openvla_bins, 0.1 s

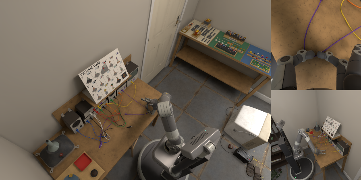R 124 205 1660, -59 48 64, -32 -87 36, 6, tips 0 -16 158, 30 122 159, 0 13 160, -30 125 157. Camera 1460, 7 -59 -81

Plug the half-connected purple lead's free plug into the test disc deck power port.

131 127 129 128 128 128 11 128 128 128 128 128 128 128 128 128 128 128 128
